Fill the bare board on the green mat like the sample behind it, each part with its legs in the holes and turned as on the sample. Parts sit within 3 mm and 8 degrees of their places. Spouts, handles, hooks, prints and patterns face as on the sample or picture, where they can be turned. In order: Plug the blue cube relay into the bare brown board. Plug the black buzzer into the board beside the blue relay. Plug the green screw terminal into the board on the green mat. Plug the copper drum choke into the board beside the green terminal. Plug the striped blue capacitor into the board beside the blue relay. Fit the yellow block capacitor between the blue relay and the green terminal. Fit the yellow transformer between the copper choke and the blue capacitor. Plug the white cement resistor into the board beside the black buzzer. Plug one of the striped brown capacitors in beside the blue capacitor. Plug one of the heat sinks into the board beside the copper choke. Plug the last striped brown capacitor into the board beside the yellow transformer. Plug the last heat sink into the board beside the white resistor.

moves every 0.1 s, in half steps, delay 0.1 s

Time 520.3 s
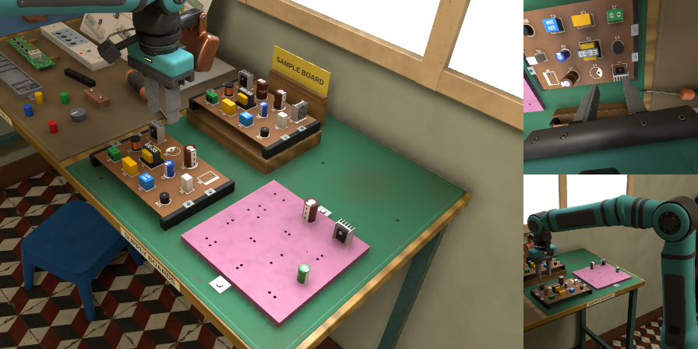C539 R469620436500600500417500556034

R614496423500426500500
R614498421499422498500
R615498422499422498500
R616498421499422498500
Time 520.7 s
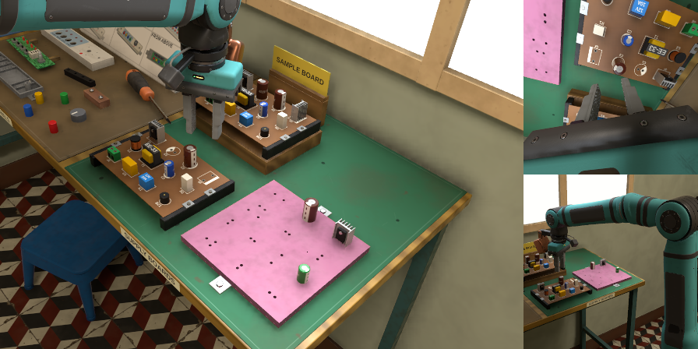C539 R488620423500600500401500514034

R618498420500422500500
R618498420500420500500
R617498422500420498500
R616498424500422498500
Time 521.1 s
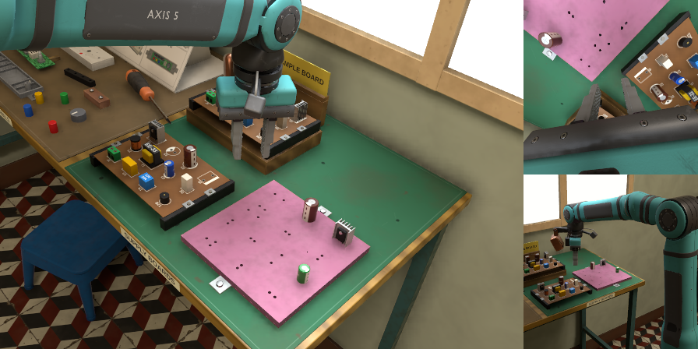C539 R508620410499600500405499468034

R611502425499424497500
R597516435498434499500
R575530450498448499500
R546534469498468499500
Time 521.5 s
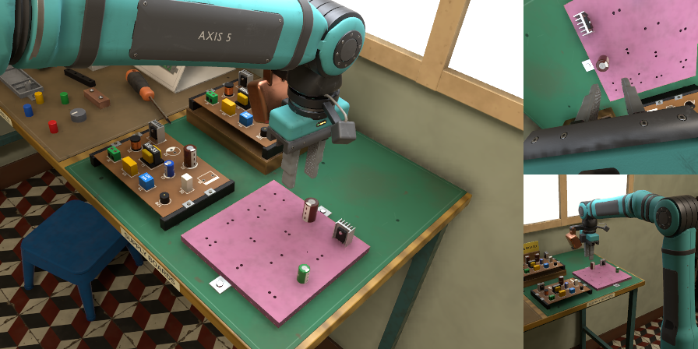C539 R526623399499600500425500434034

R520528486
R504514496
R499506499
hold
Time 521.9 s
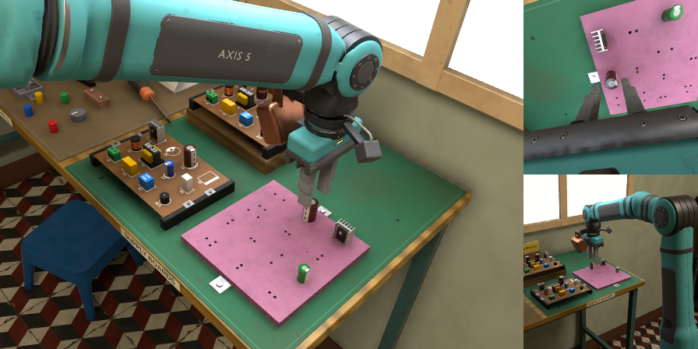C539 R528627397500600500430500429034

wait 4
R497498500
R496498501
hold
hold
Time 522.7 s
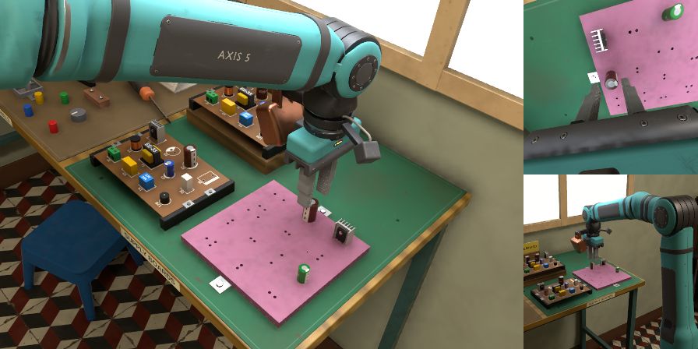C539 R528627397500600500430500429034

hold
R499510499
R497520497
R497528497
R496524499
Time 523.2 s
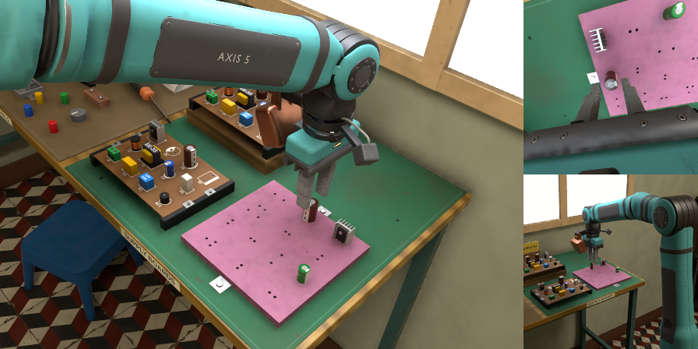C539 R528629397500600500430500429034

R497516500
R497508500
hold
R499500499
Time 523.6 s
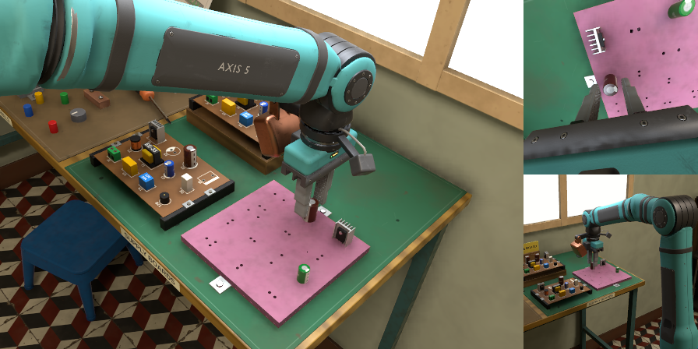C539 R528632397500600500430500429034

R499498499500500500465
hold
hold
hold
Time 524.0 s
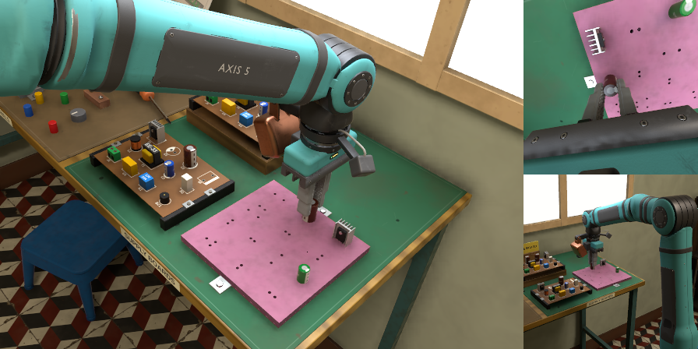C539 R528632397500600500430500429021

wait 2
R500480500
R497458500500502500500
R489428506500508500500
R472410514500520500500
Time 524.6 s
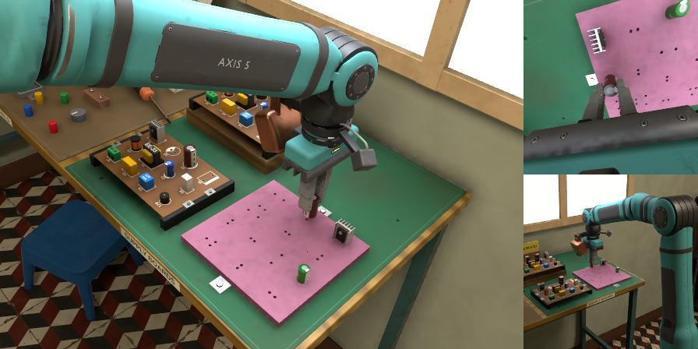C539 R527627397500600500429500430021

R445418530501540499500
R418438547501560499500
R401468559500576500500
R392486565500582500500
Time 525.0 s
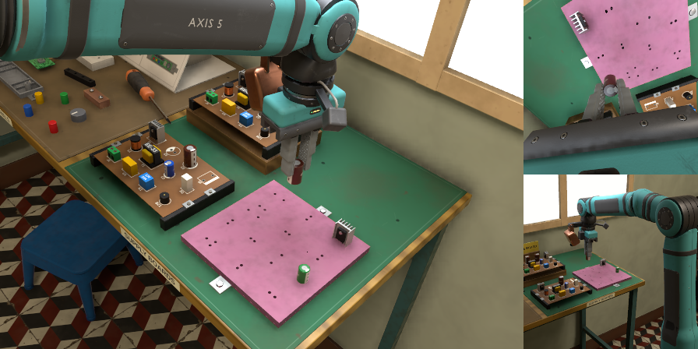C539 R516616404501600500411500455021

R389494564502584501500
R388496564502584501500
R389498565502584500500
R389498565502584502500
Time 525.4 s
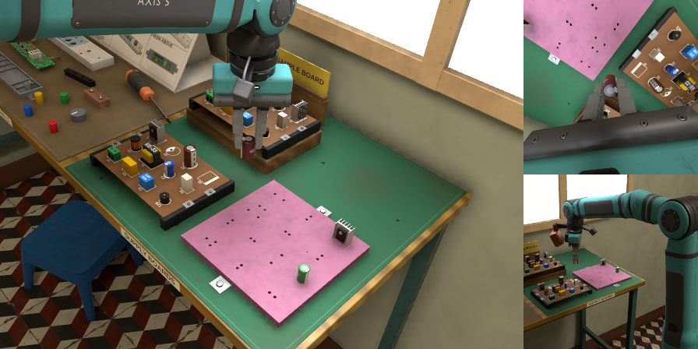C539 R497615415501600500400501503021

R388498565502586502500
R388498563500584502500
R393506562500582500500
R404520556500574500500
